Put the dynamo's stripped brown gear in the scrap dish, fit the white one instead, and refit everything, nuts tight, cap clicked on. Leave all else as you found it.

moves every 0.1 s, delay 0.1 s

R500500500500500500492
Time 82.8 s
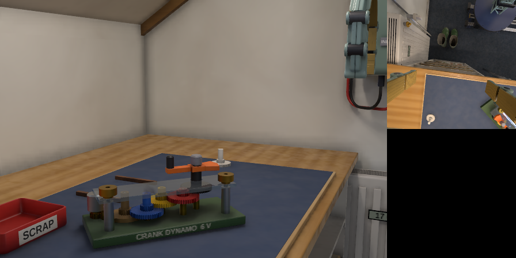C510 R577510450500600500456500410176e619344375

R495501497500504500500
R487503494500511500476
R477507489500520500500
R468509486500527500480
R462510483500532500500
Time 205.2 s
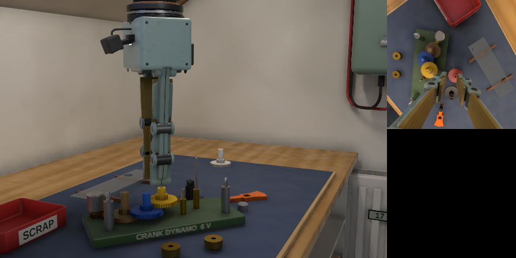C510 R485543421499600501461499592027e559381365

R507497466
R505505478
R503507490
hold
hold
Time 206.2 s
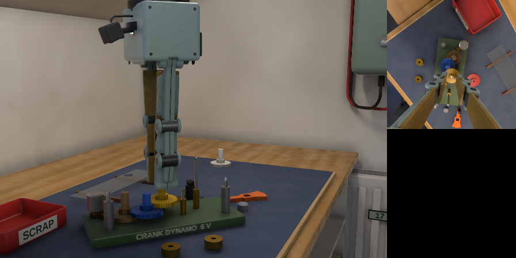C510 R487545408500600500461500592027e558379361

R500505499
R500502500
hold
R500500500500500500473
R500500500
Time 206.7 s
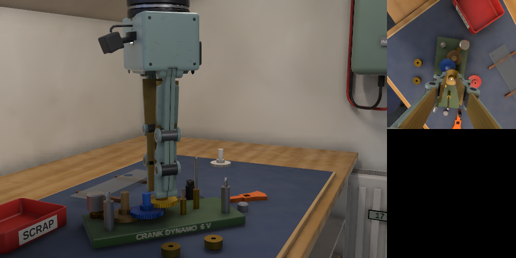C510 R487546408500600500461500592027e557379361

hold
hold
hold
hold
hold
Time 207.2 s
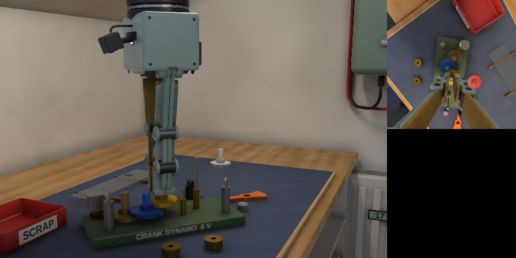C510 R487546408500600500461500592011e557379361

hold
R500491500
R500481500
R500474500
R500476501
R497485507
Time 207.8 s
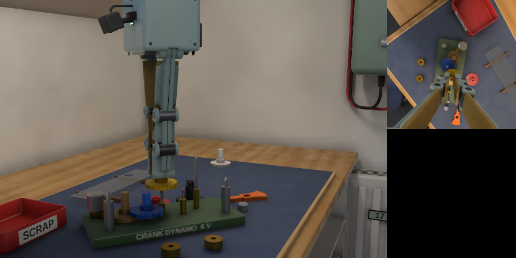C510 R487537408500600500461500592011e561374359

R494495516
R490504529
R488508538
R485512544
R485515544
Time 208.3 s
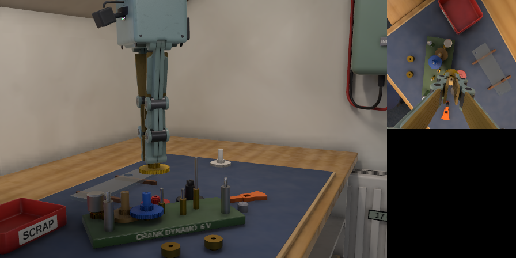C510 R482538424502600498461502592011e558385368

R485519543
R487523539
R490527527
R495527515
R498522506
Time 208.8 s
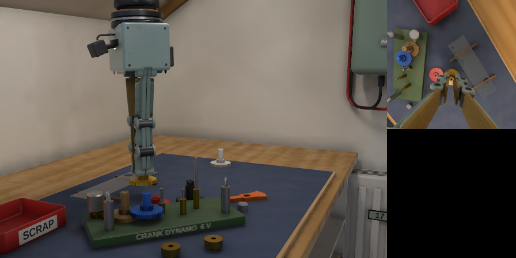C510 R476550441502600498461502592011e553404379

R499516502
R500509499
hold
hold
hold
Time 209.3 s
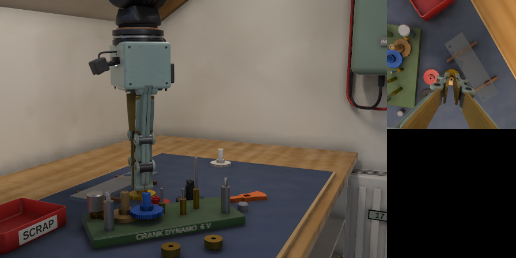C510 R476555441500600500461500592011e553405380

R500500500500500500516
hold
hold
hold
hold
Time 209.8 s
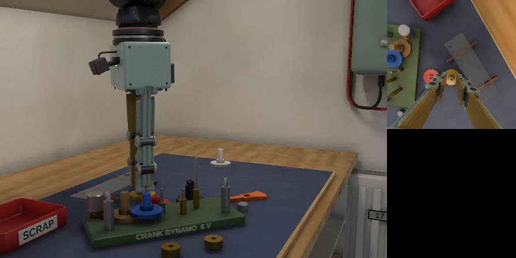C510 R476555441500600500461500592027e553405380

hold
R500491499
R501482496
R502475486
R504475475
R506479464
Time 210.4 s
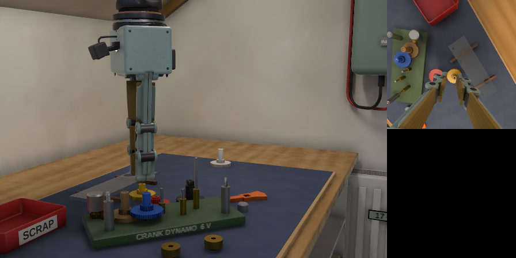C510 R477546435500600500461500592027e555396375

R507485457
R507492453
R507495453
R507498455
R507500459
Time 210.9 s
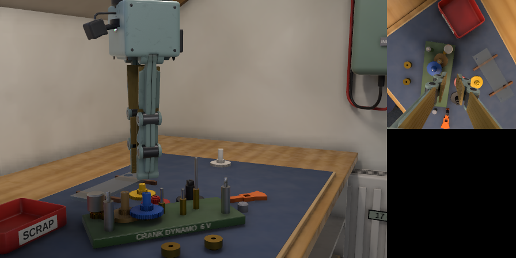C510 R481541411499600501462498592027e556380361

R505501469
R503502480
R501502490
hold
hold
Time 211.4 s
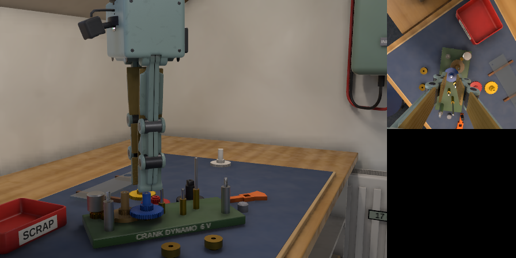C510 R482542402500600501461499592027e556377356

hold
R500507500
R500514500
R500516501
R500511500
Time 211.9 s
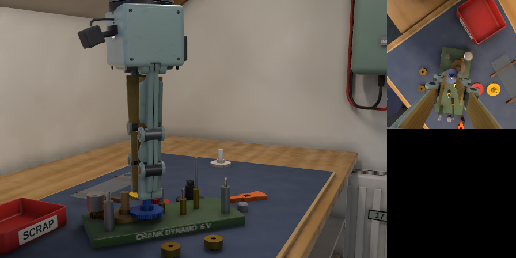C510 R482546402501600500461500592027e554380357

R500505500
hold
hold
R500500500500500500473
hold
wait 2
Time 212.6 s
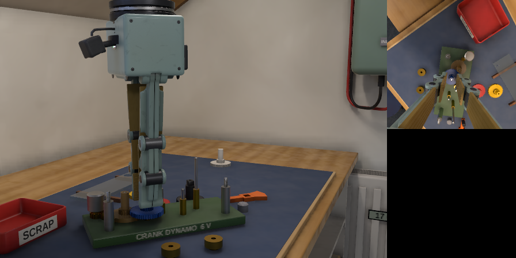C510 R482548402500600500461500592027e554380358

hold
hold
hold
hold
hold
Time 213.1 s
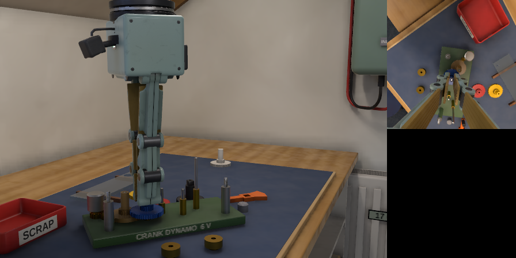C510 R482548402500600500461500592011e554380358

hold
R500490500
R500479500
R500468500
R499467501
R497473504
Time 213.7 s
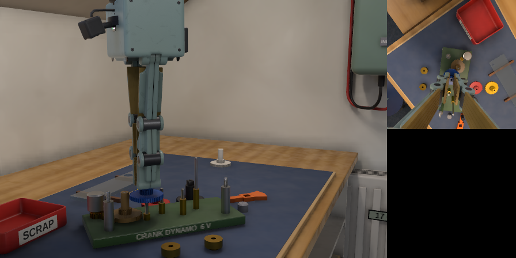C510 R482538402500600500461500592011e558374355

R494484510
R486500521
R481511529
R478524533
R479532532
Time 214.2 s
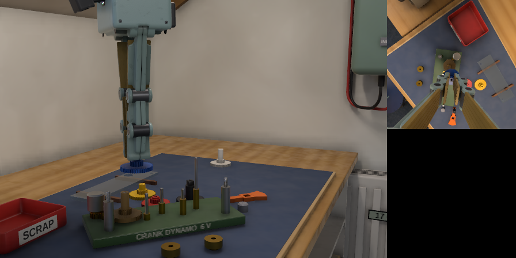C510 R476535411502600499461502592011e554384362

R482537527
R486539521
R492532512
R497523505
R500511501
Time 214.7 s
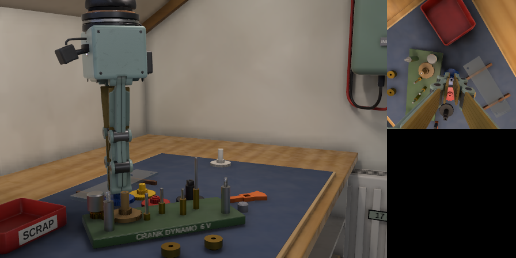C510 R468552422502600499461502592011e547401369

hold
R500501500
hold
hold
hold
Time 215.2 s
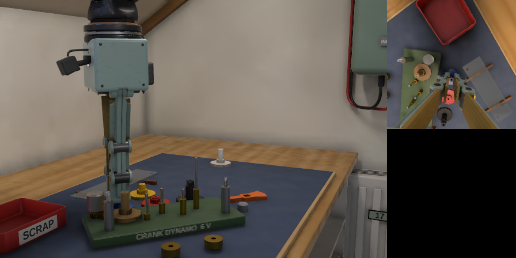C510 R468554422500600500461500592011e547401369

R500500500500500501516
hold
R500500500500500500500
hold
hold
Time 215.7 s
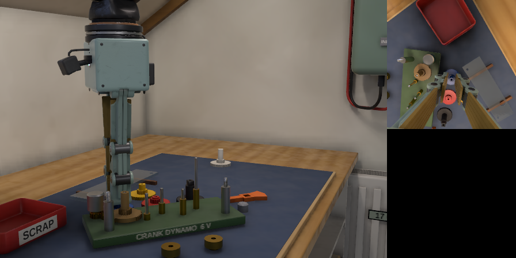C510 R468554422500600500461500592027e547400369

hold
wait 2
R500489500
R501477499
R503468491
R505470481
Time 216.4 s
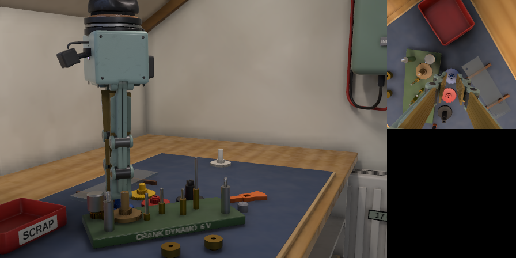C510 R469548422500600500461500592027e550394367

R509480467
R512491459
R511501463
R508503474
R504503487
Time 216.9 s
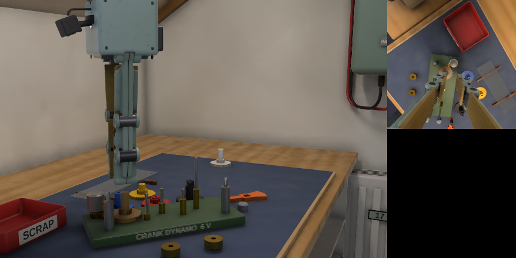C510 R474541405499600501461498592027e553381356

hold
hold
hold
R500508500
R500515500
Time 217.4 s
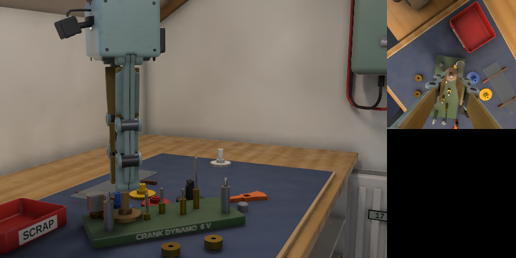C510 R474542403500600500461500592027e552382356

R500517500
R500512500
R500506500
hold
hold
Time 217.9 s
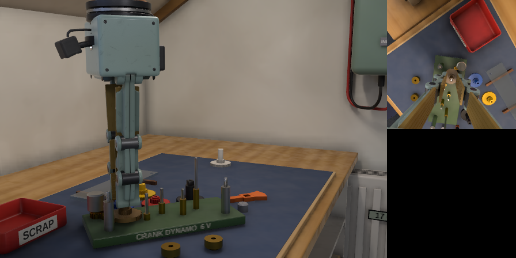C510 R474548403500600500461500592027e550385358

R500500500500500500473
hold
hold
hold
hold
hold
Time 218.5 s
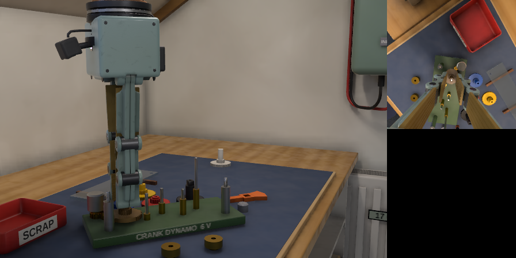C510 R474548403500600500461500592014e550385358

hold
hold
hold
hold
R500488500
R500475500
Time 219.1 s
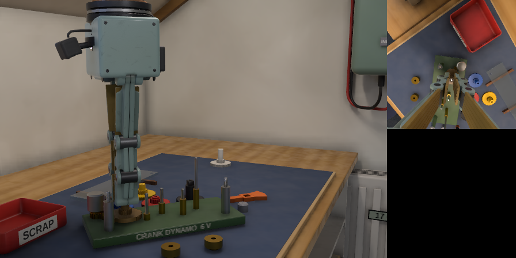C510 R474548403500600500461500592011e550385358

R500462500
R499459500
R494466499
R486478498
R470495498
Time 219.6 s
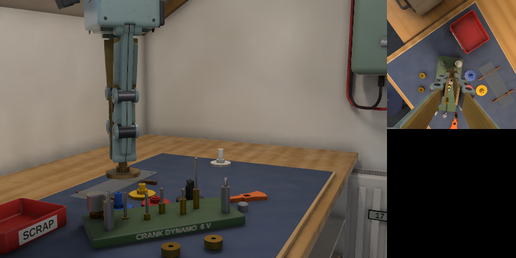C510 R473529403499600500461499592011e555376354

R457506496
R448515494
R446520494
R448523494
R452524495
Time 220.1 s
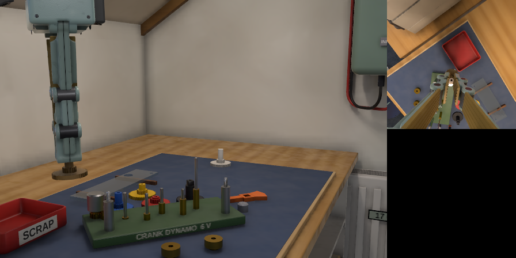C510 R452533400502600499462502592011e542393353

R464521496
R476516497
R488509499
R496504500
hold
